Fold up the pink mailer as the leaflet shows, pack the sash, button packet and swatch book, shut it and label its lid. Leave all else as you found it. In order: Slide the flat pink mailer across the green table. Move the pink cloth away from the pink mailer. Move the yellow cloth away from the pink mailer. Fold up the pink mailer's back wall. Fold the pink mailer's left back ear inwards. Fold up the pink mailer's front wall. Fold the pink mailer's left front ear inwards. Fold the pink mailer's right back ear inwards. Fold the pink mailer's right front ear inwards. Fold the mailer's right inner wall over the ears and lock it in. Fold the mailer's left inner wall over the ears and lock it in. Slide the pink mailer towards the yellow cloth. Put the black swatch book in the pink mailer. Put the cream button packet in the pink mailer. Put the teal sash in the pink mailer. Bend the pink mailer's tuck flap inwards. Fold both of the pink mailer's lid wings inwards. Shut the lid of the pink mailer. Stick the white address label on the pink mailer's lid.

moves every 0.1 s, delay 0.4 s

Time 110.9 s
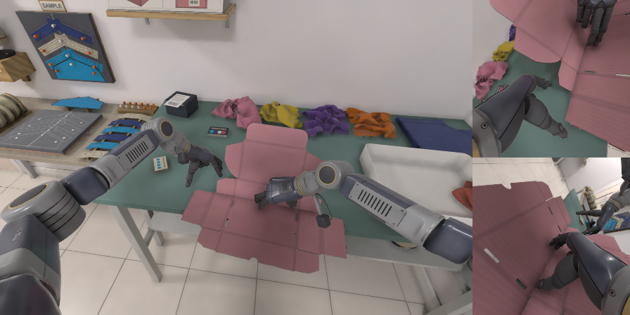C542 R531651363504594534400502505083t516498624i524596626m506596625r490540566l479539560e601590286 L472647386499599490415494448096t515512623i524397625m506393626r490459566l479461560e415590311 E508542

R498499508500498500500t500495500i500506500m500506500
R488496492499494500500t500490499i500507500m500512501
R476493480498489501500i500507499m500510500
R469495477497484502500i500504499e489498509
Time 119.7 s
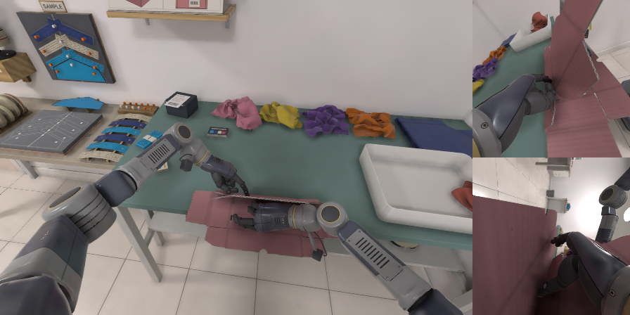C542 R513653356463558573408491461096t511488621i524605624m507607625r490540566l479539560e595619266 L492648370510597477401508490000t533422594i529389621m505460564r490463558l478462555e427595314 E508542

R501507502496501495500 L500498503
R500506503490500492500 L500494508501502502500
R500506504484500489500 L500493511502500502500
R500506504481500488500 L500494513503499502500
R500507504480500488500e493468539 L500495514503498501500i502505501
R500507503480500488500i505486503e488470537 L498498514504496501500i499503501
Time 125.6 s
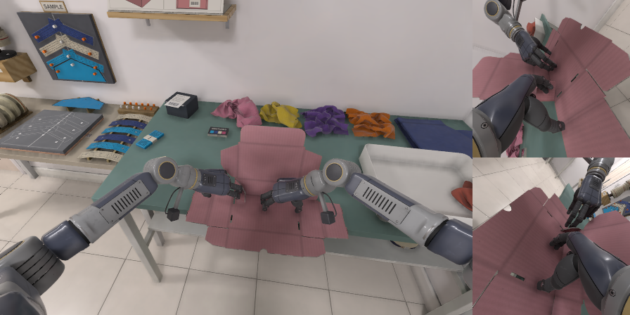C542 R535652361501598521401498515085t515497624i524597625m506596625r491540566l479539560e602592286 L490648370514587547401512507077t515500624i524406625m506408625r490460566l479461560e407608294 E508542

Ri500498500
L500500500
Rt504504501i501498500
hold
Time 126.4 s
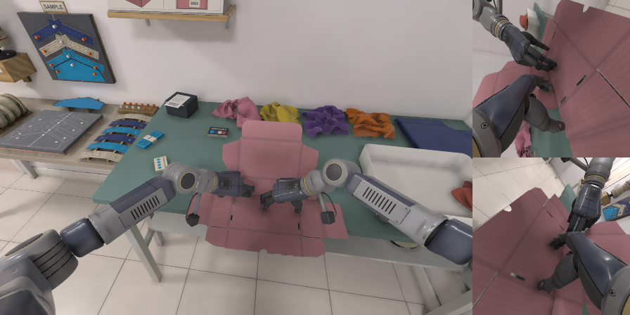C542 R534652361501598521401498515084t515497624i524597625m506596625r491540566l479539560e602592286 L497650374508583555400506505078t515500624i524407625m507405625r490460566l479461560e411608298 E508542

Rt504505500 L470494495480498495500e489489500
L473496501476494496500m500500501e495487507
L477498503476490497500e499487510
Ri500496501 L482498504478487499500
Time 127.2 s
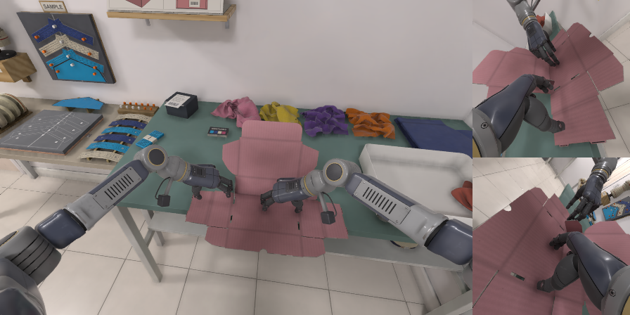C542 R535653361501598521401498515084t515497624i524597625m506596625r491540566l479539560e602592286 L480647370515597519402516491078t515500624i524407625m506406625r490460566l479461560e405603296 E508542

L510498465518514507500t500489500i500510500m500511500e483503479
Ri500494501 L511498464518514507500t500497500i500505500m500505500e486504479
Rt504507501 L512499464518513507500t500497500i500504500m500504500e488505478
L515501462518509506500t500497500e491507477
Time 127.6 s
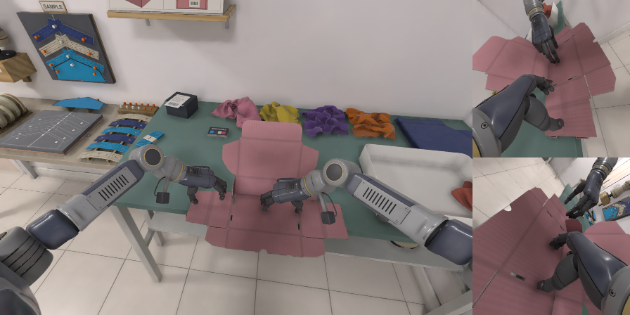C542 R535653361501598521401498515085t515497624i524597625m506596625r491540566l479539560e602592286 L478647364510599514402512482061t515492625i524416625m507415626r490460566l479461560e403602295 E508542

L520503459517504506500i499503500m500503499e496514476
Rt504507501 L524504456516500504500t501485498i499508499m500508498r500500498l500500498e505524473
Rt504508501i500494502 L525504457516498503500t500499500i499500500m500501500r499500500l501500500e513534467
L525506460516497503500i500498500m500498500r500500501e521537463
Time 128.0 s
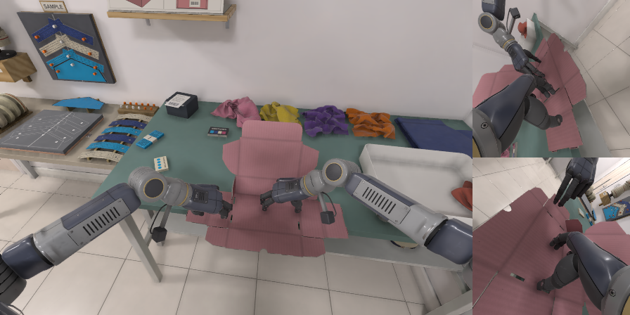C542 R535652361501598521401498515085t515497624i524597625m506596625r491540566l479539560e602592286 L482646349504592540400503504048t515486625i524423625m506422626r490460566l479461560e396603286 E508542

L525509463515496504500m500496501r500500501l500500501
Ri500493501 L523518473511497503500
L520531488506499501500
L515532502
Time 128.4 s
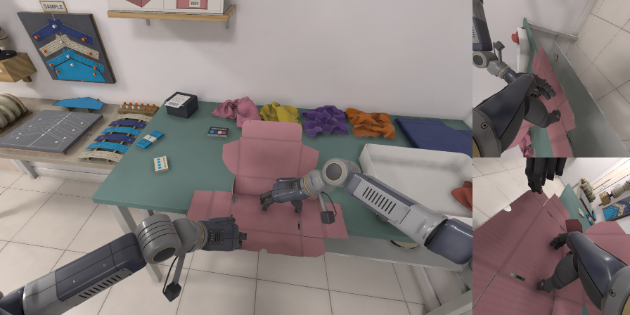C542 R535652361501598521401498515084t515497624i524597625m506596625r491540566l479539560e602591286 L493647331499579561400496504035t516478624i523427625m506427625r490460565l479461559e398614273 E508542

Ri500492501 L508518513
Rt505508502 L503505519e509505505
L502501520
Rt505509502 L501501516
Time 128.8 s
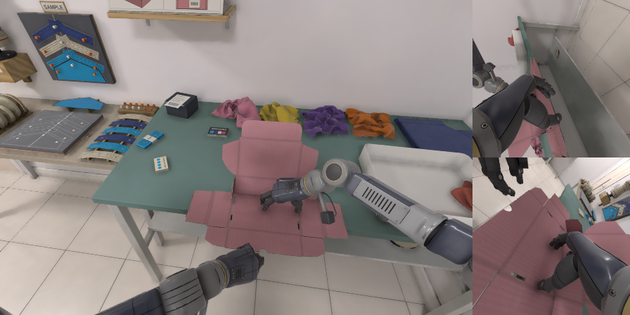C542 R534652361501598521401498515084t514497624i523597625m506596625r491540566l479539560e602592287 L502656322494570571400493499043t515482625i523424625m506424625r490460566l478461560e407625261 E508542

Rt505509501i501492501 L500500510
hold
hold
Rt505509501 Lm498502500
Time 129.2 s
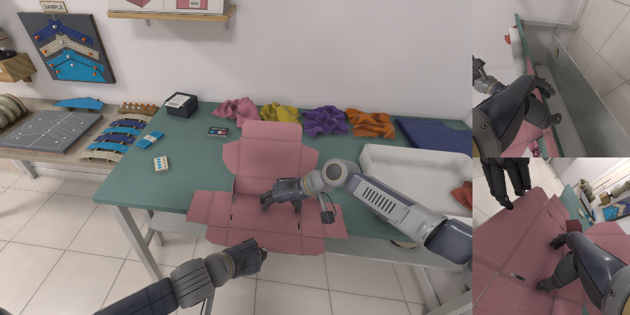C542 R534652361501598521401498515084t514497625i523597625m506596625r491540566l479539560e602592287 L504659329495570571400493500044t515482625i523424625m507423625r490460566l478461560e411628262 E508542

Ri501491501 L497494502499499500500
L496483502497499500500
Rt505510501 L497474504495499501500m498503499
Ri501490501 L499471507495499501500
L500473511495500500500
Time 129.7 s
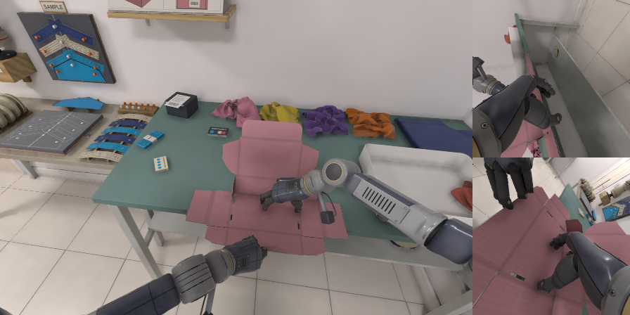C542 R534652361501598521401498515084t515497624i523597625m506596625r491540566l479539560e602592286 L504659330495570571400493500044t515482625i523424625m507423626r490460566l478461560e412628263 E508542

L501476515494500499500e511498521
L502481520494500499500m499503500e509495525
Ri501489502 L502486524494502498500
Ri502489502 L502490527492503496500m499501500
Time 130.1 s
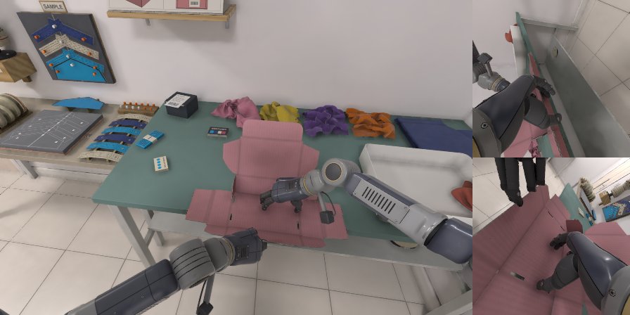C542 R534652361502598521401498516084t516497624i523597625m506596625r491540566l479539560e602591286 L503651331493574567400491500044t515483625i523424625m506423625r490460566l478461560e414628268 E508542

L501496530491503495500
L501502530490502495500
Rt504510502i502488502 L501508529490501496500m499498500
Ri502488501 L501509525490501498500
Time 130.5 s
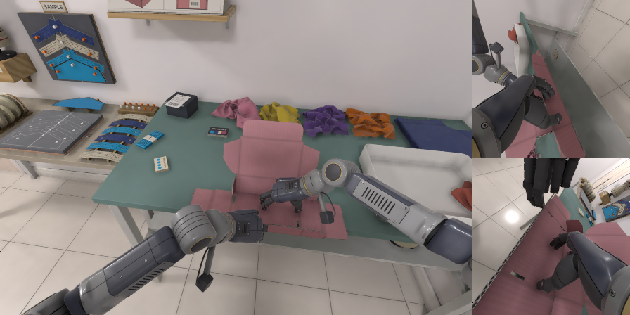C542 R535653361502598521401498516084t515497624i523597625m506596625r491540566l479539560e602591287 L504643338495581559400492503043t515483625i523424625m506426625r490460566l478461560e417625280 E508542

L501510518489500500500
Rt503511501 L500508512492499501500m499497502
Lm499495503
Rt504510501i503491501 L498506507m499493504
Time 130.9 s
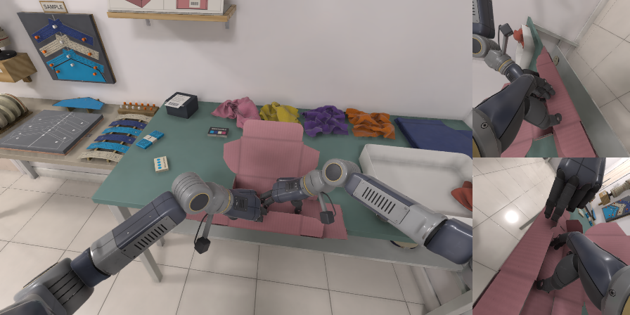C542 R535653361502598522401498516084t516497624i523597625m506596625r491540566l479539560e602592286 L506644349503589546400499508042t515483625i523424625m506426624r490460566l478461560e418619291 E508542

Lm499492504
Ri503493501 Lm498491505
Lm498490505
Ri503495501 Lm498489505
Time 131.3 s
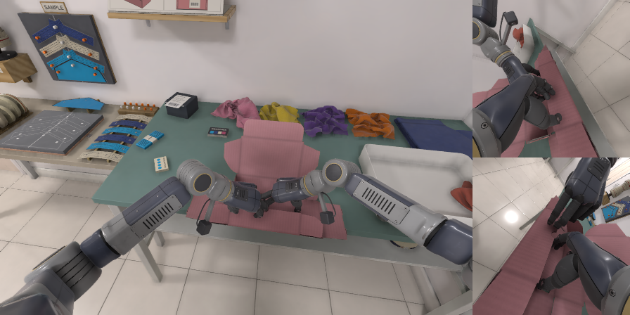C542 R535653362501598522401498516081t515498625i523594625m506596625r491540566l479539560e602592287 L506646353504594535400501509041t515483625i523424625m506429622r490460566l478461560e419616297 E508542

Rt505508501 Lm499488505
Ri503496501 Lm499487505
Ri503497501 Lm499486505
Lm499485505
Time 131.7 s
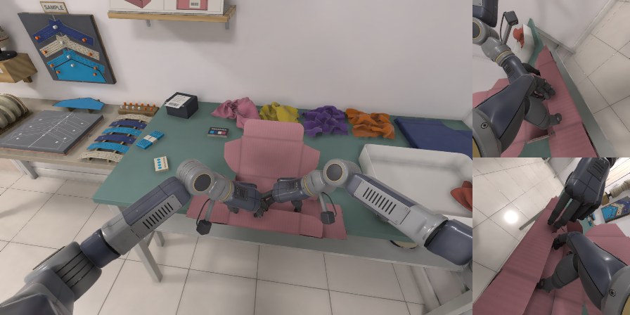C542 R535652362501598522401497516080t515499625i524592626m506596625r491540566l479539560e602592287 L506646353504594535400501509041t515483625i523424625m506428623r490460566l478461560e420616297 E508542

Rt504507501i503498500 Lm499484505
hold
Ri503499500 Lm499483505
Rt505506501i503500500 Lm498482504
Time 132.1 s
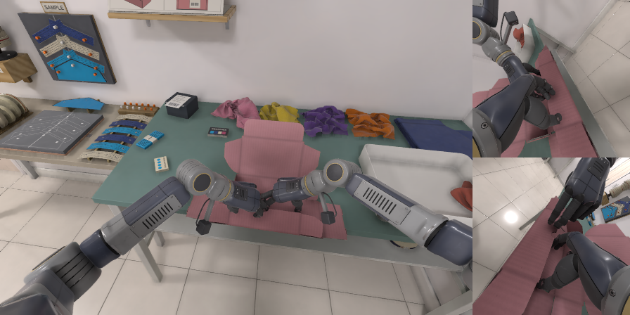C542 R535652362501598522401497516080t515499625i524593626m506596625r491540566l479539560e602592287 L506645353504593535400501509042t515483625i523424625m506428624r490460566l478461560e419616296 E508542

hold
Ri503501500 Lm498481504
hold
Rt505505501i503502501 Lm498480504
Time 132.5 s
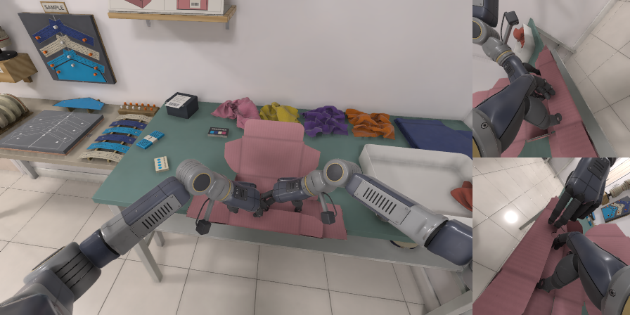C542 R535652362501598522401497516080t515499625i524593626m506596625r491540566l479539560e602592287 L506645353504593535400501509042t515483625i523424625m506427625r490460566l478461560e420616296 E508542

Ri503502501
Ri503503500 L499503497505498502500m498479504
Rt504504500 L497495480514498503500m498478504
Rt504503500i502504499 L493496466519497504500m499482502
Ri502505499 L484503461518495505500m500495500e489524449
L473508470513495505500m500503499
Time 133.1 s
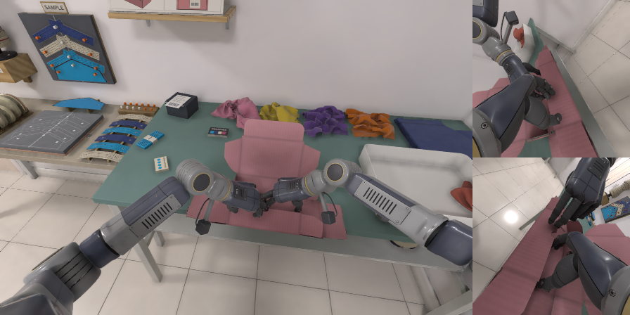C542 R535652362501598522401497516080t515499625i524593627m506596625r491540566l479539560e602592287 L506645353503593537400500508042t515483625i523424625m506426625r490460566l478461560e419616296 E508542

Rt503502501 L461510486507497503500m502512498
Rt503501501i502505499 L454512497500500499500m502515497
Ri501505499 L453513502492503495500m501513498
L457513503486505490500m500508499e469478483
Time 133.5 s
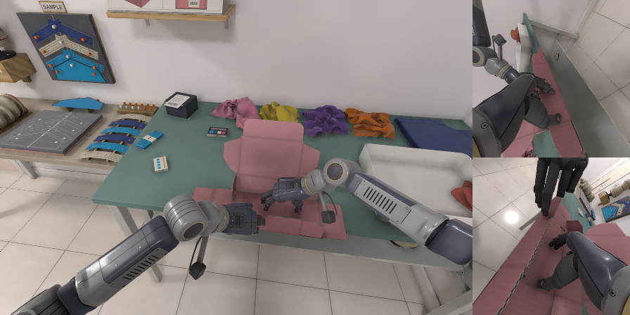C542 R535652361501598521401498516080t516500624i524594626m506596625r491540566l479539560e602591286 L500644339496581559400494502053t515483625i523424625m504406628r490460566l478461560e415624279 E508542

Rt503501500i501506499 L464512503483505486500e486490484
Rt503501500 L476508502486504487500e496498491
L490503501
Rt504501500 L499500501498501499500
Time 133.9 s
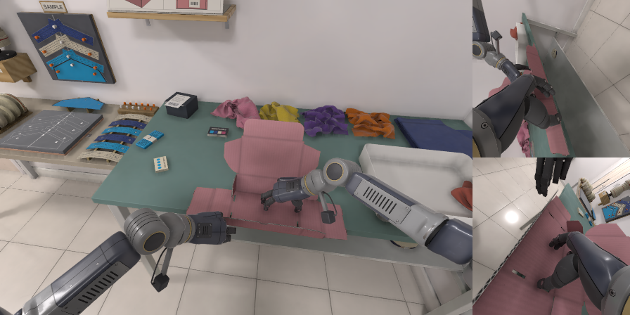C542 R535652361501598521401498516081t515499625i524595626m506596625r491540566l479539560e602592286 L481649338500583556400498504045t515483625i523424625m506421626r490460566l478461560e402621263 E508542

L501500500
L501501500500500500500
hold
Rt504501501i501501500
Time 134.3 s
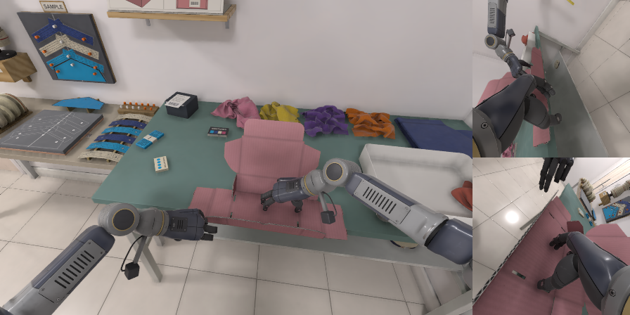C542 R535652361501598521401498515083t515498624i524597625m506596625r491540566l479539560e602592286 L473652338515589543401513508043t515483625i523424625m506424626r490460566l478461560e398618258 E508542

Ri501500500
Ri501499500
Ri500498500 L502500500
Rt505502501
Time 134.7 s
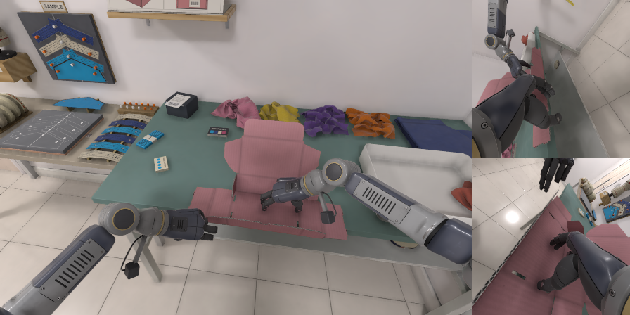C542 R535652361502598521401498515085t515498624i524599625m506596625r491540566l479539560e602591286 L473652338515589542401513508043t515483625i523424625m506424626r490460566l478461560e398618258 E508542

Ri500497501
Ri500497501
Rt505503500i500496501
L500501502
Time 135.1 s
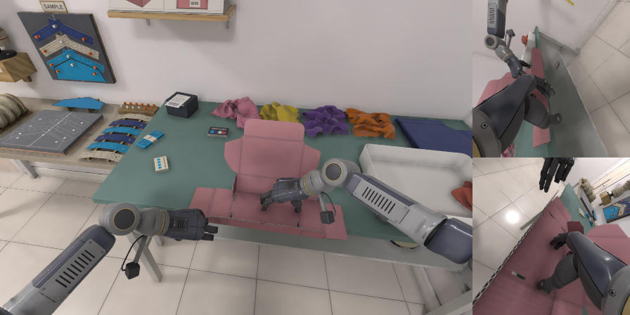C542 R535652361502598521401498515085t514497624i524599624m506596625r491540566l479539560e602591286 L474652338515589542401513508043t515483625i523424625m506424626r490460566l478461560e398618259 E508542

Ri500495501 L497501515499503500500
Rt506504501 L495499529497505499500
Ri501494502 L500496536496504497500
Ri501493502 L508493535495503495500
L516491529492503492500
Ri500492501 L524491523488504491500e514489541
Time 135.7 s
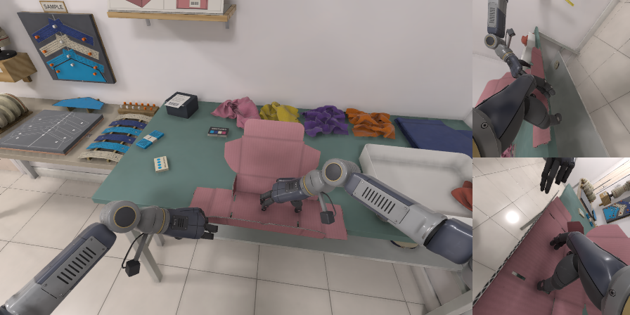C542 R534653361501598521401498515086t514497624i524599625m506596625r491540566l479539560e602592287 L473652340516590541401513510043t515483625i523424625m506424626r490460566l478461560e398618262 E508542

Rt506505501 L531493516484502495500e516484543
Ri500492501 L536496508482500502500m500499499e518481543
Ri500492501 L537499497483499511500m500498499e518478539
Rt506506501i500491501 L535501488485498517500e518476536
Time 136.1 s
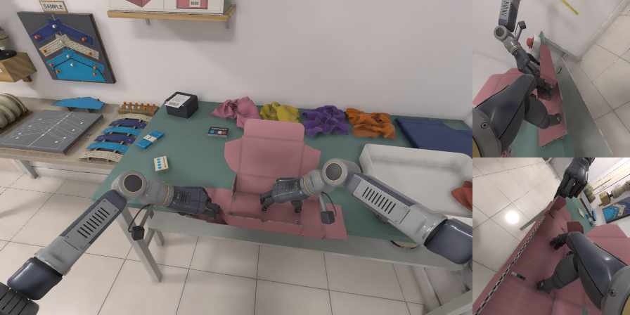C542 R534652361501598521401498515085t515496624i524598625m506596625r491540566l479539560e602592286 L476649354526591532404522514043t515483625i523424625m506425626r490460566l478461560e401614279 E508542

L528503483491498518500e514478527
L519505482497499516500i501499500m500500501e510484518
Rt506507501i499490501 L509503489499500509500i501498500e505491509
Ri499489501 L503501496
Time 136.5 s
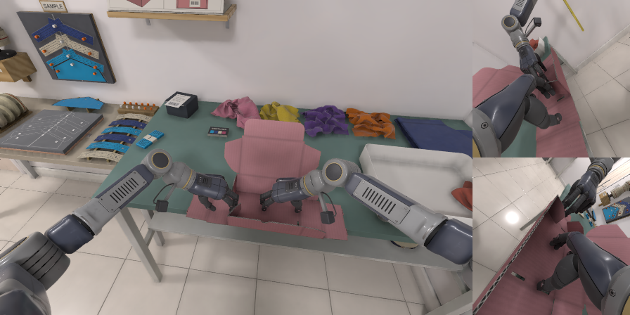C542 R534652361501598521401498515086t515496624i524598625m506596625r491540566l479539560e602592286 L490648357524597507403523509043t515483625i523425625m506424625r490460566l478461560e409606298 E508542

Lm500501500
Ri500488502 L500501499500500500500
Rt507508502
Rt507509502
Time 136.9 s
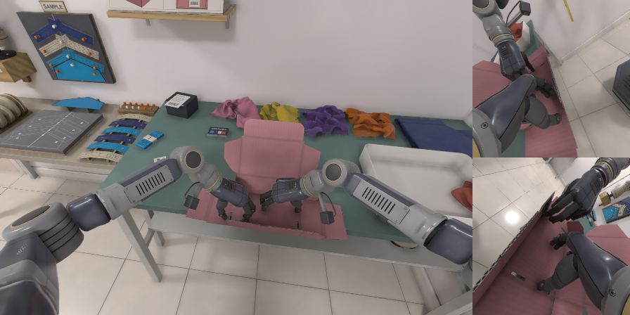C542 R534653361501598521401498515086t514496624i524598625m506596625r491540566l479539560e602592286 L498649350502600498400502507043t515482625i524425625m506423625r490460566l478461560e413598306 E508542

Ri500487502 Li501498501
Ri499487502 L499500502500500499500
L491498511502500491500
Ri499486502 L480495520505501482500i500499500
